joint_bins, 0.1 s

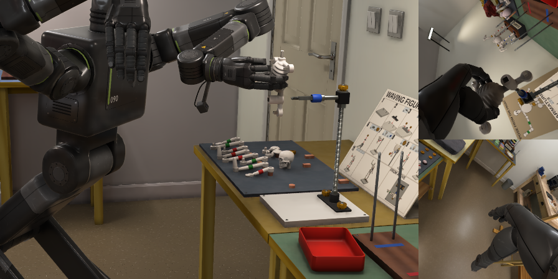R joints 157 67 -114 101 -102 115 -102, 407 -458 428, 0 0 -100, 50 -86 0, 96, tips 15 -12 123, 21 106 124, 4 106 125, -13 107 122, -28 104 102. L joints 119 19 -110 131 17 -107 24, 490 79 344, 78 63 0, -63 78 0, 51, tips 14 -14 124, 24 -79 125, 7 -82 125, -10 -43 56, -22 -41 51. Torso joints 230. Base. Camera 1025 -1501 617, -40 88 -25, 91 42 3

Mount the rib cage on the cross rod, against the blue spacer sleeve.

128 128 128 128 128 128 128 255 128 128 128 128 128 128 128 128 128 128 128 128 128 128 128 128 129 127 128 125 129 128 97 128 128 128 128 128 128 128 128 128 128 128 128 128 128 128 128 128 128 128
